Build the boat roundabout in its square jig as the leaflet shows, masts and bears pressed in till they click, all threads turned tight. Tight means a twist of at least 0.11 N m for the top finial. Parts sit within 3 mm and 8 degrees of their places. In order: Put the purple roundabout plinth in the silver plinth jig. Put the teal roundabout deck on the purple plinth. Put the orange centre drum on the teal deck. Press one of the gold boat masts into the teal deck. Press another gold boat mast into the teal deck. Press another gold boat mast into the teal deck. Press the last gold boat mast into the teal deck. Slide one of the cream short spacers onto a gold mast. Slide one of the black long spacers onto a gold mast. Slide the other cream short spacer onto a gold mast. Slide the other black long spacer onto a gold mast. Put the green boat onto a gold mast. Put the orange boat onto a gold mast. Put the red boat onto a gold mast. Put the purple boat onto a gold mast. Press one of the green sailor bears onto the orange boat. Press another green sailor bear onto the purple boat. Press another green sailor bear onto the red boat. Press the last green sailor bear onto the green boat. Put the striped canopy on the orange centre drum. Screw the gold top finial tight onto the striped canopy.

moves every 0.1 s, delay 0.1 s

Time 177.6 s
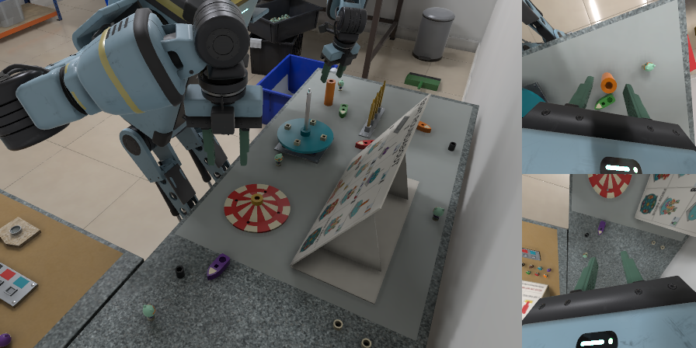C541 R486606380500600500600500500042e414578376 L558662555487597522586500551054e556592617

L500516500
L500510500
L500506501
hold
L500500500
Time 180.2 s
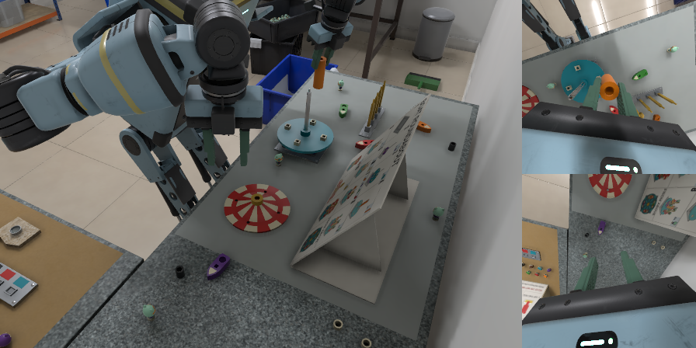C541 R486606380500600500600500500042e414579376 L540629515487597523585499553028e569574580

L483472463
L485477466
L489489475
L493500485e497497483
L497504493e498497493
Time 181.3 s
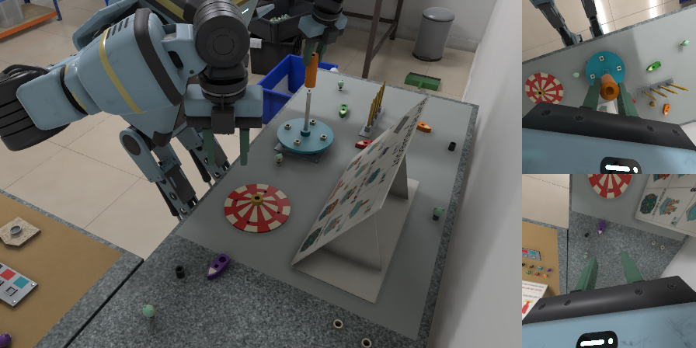C541 R486606380500600500600500500042e414579376 L532619497486597522585500553028e566565558

L500509502501500500500
L500511501
L500511500
L500511500
L500511500
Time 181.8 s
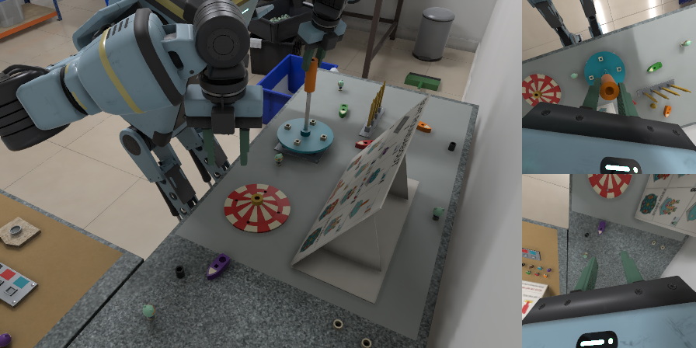C541 R486606380500600500600500500042e414579376 L532623498486596523585499553028e567567558

L500514500
L500518501
L500523500e502509497
L500527500e502510496
L499529500
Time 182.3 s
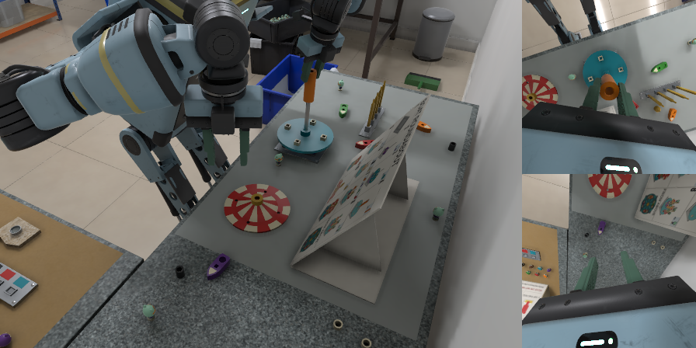C541 R486606380500600500600500500042e414579376 L532632498486596522585500553028e568572557

L499530501
L500529501
L500529501
L499527500
L499523500e501510496
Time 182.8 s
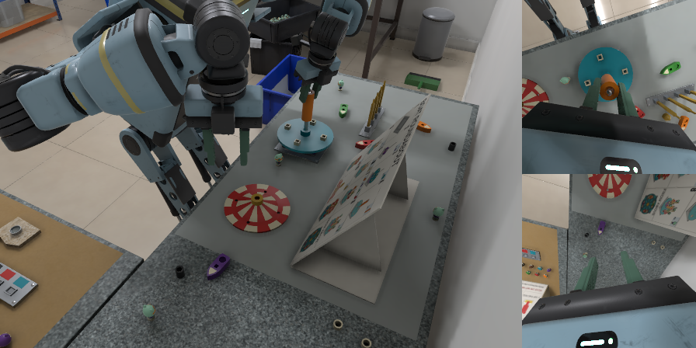C541 R486606380500600500600500500042e414579376 L532648498486597522585500553028e570580555

L499517501e500506497
L500511501
hold
L500502501
hold
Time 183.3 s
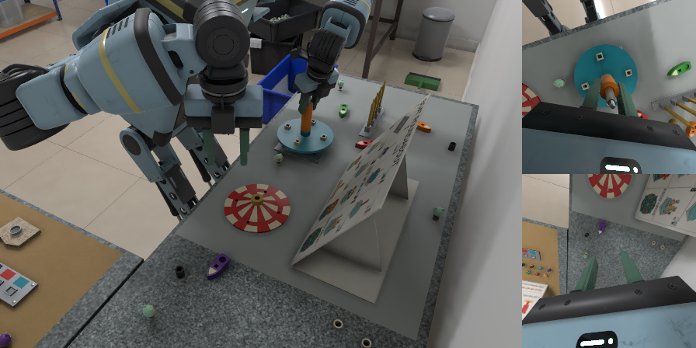C541 R486606380500600500600500500042e414578376 L532656498486596522585500553028e570584554

hold
L499501501
L499500501500500500513
hold
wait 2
L500498500
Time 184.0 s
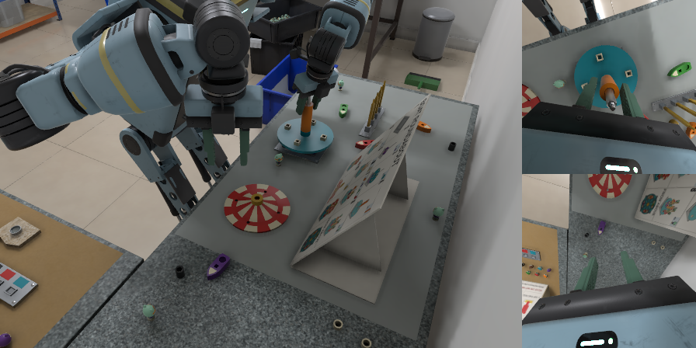C541 R486606380500600500600500500042e414578376 L532656498486596523585500553041e570584554

L500493500
L501485500
L501473499
L501464499
L502456500e496474506
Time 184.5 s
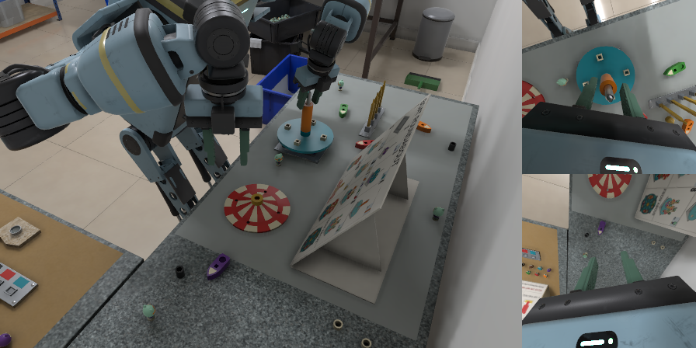C541 R486606380500600500600500500042e414578376 L532649498486596522585500553041e570581555

L507454502500499500486
L521467507498495499500
L537487511497491498500
L545506513496488497500
L546519513495486495500
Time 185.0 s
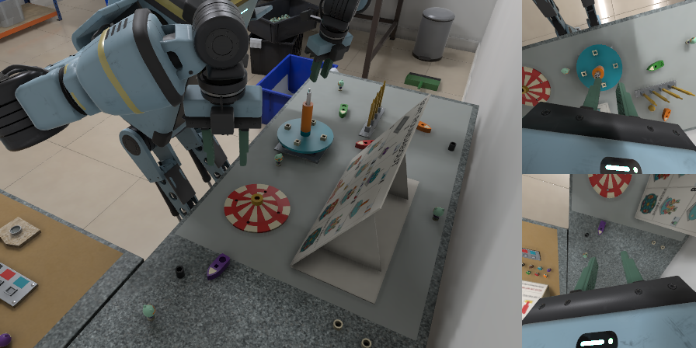C541 R486606380500600500600500500042e414579376 L541631500486597519581500559027e569572564

L545524513494485495500e501511531
L545524513495485494500
L546524514495485494500
L545524514495485494500
L542522513496486494500
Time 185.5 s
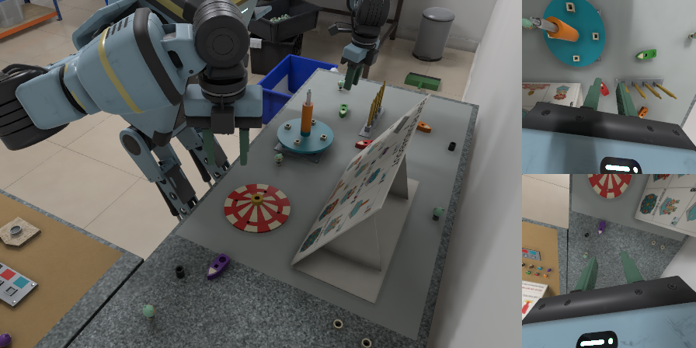C541 R486606380500600500600500500042e414578376 L565643507492599506562500579027e569579581

L537519511497488494500
L528514508498492496500
L518509505499496498500
L509505502
hold
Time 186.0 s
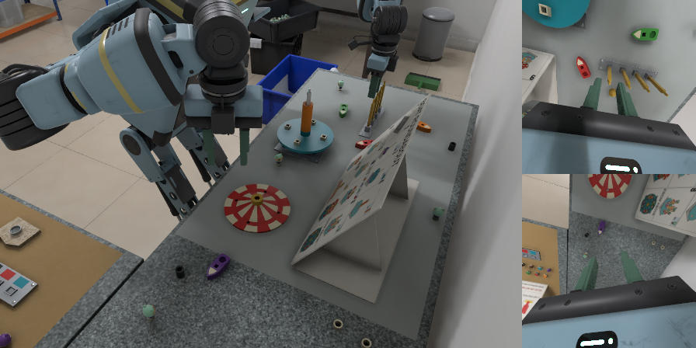C541 R486606380500600500600500500042e414578376 L583652513499600500546500589027e569584587

hold
hold
hold
L500507500500500499500
L501515499
L501524499
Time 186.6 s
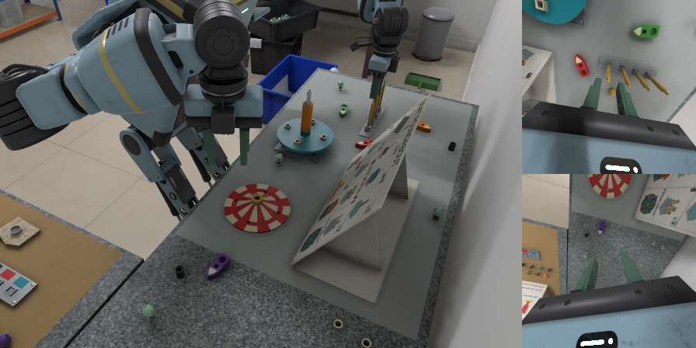C541 R486606380500600500600500500042e414578376 L583653513500600500546500589027e569585587

L501528499499500500500e502510496
L500524500
L499515500
L500506500
L500503500
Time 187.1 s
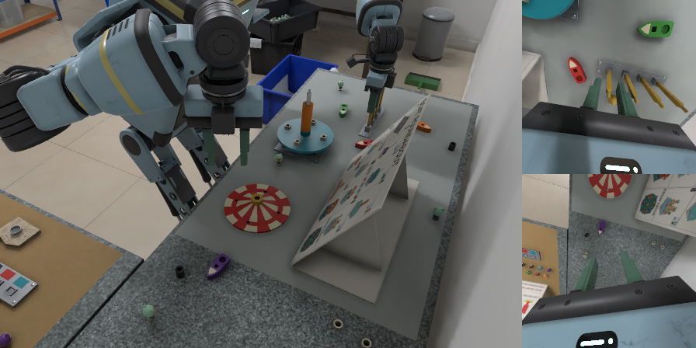C541 R486606380500600500600500500042e414579376 L584665512500600499546501589027e570590586

hold
L500500500500500500472
hold
hold
hold
hold
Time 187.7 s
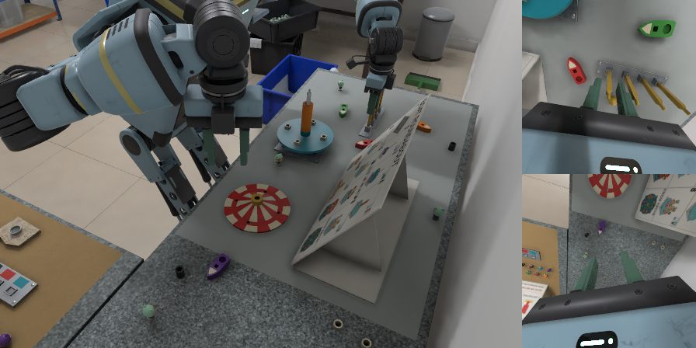C541 R486606380500600500600500500042e414579376 L584665512500600499546501589022e570590586

hold
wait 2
L500499500
L500492500
L499484499
L494477497
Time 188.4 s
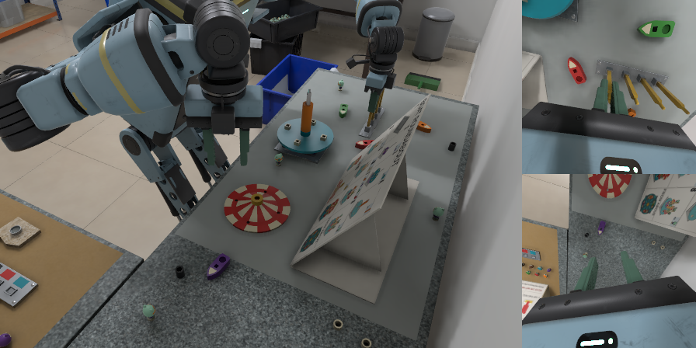C541 R486606380500600500600500500042e414579376 L584664512500600499546501589007e570589586

L487474493
L472478484
L459486477e502488480
L453491473500501500500
L453491473
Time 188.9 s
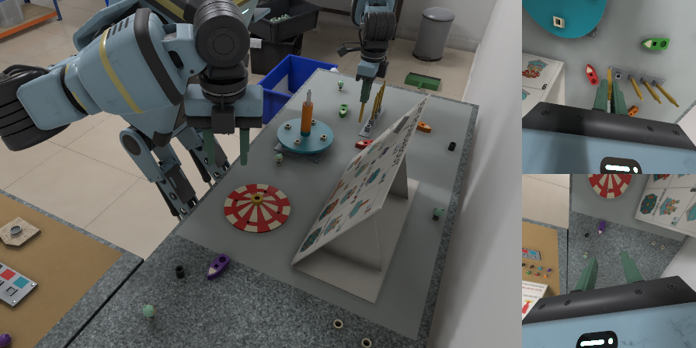C541 R486606380500600500600500500042e414579376 L572653506500600500546500589007e570584582

L452492474
L452491474
L452492474e498491461
L453494474500501501500e496490460
L456498475
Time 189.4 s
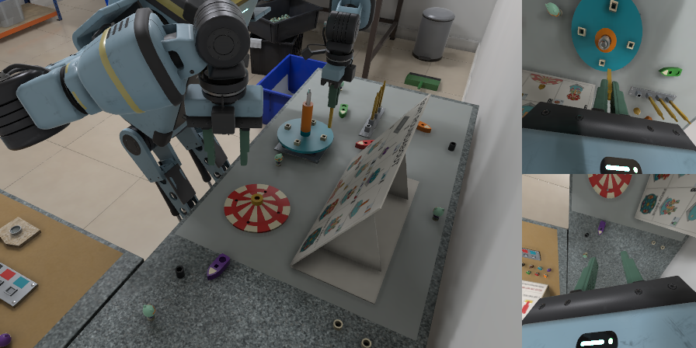C541 R486606380500600500600500500042e414579376 L547649492501600500547500588007e570580564

L461502478
L472508485
L485510492
L494507497
hold
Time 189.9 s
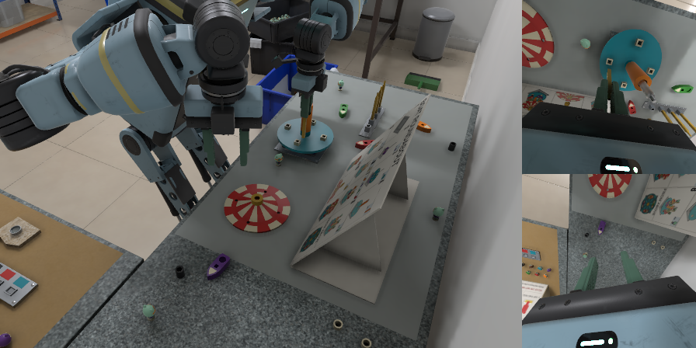C541 R486606380500600500600500500042e414578376 L529651483500600500547500588007e568580547

hold
hold
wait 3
L495501503
L491503505500500499500
L492505504
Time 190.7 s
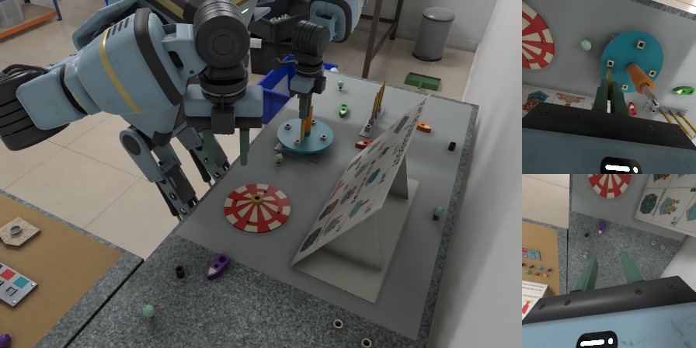C541 R486606380500600500600500500042e414578376 L528652483500600500547500588007e568580547

L495507502
L498509501
L500509501
L500508501
L500508500
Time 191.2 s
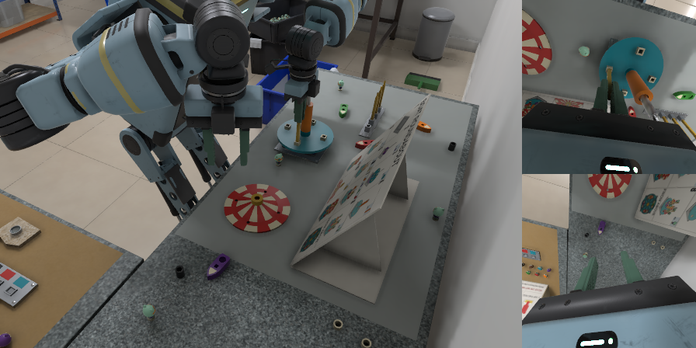C541 R486606380500600500600500500042e414579376 L526655484501600500547500588007e568582546

L500509500
L500511500
L500513500e500504497
L501517501
L501517501
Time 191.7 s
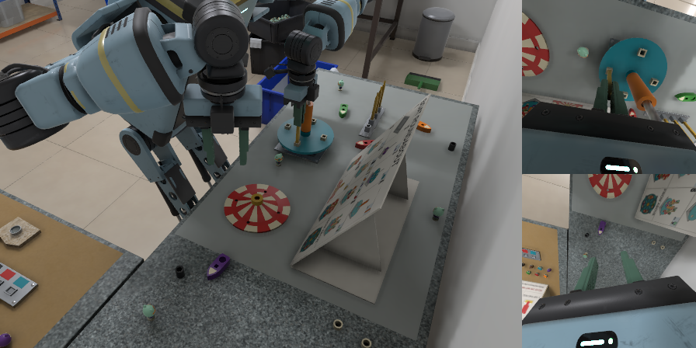C541 R486606380500600500600500500042e414579376 L526658484502600500547499588007e568583545

hold
hold
L501516502
L501510502
L501504502
L501499501
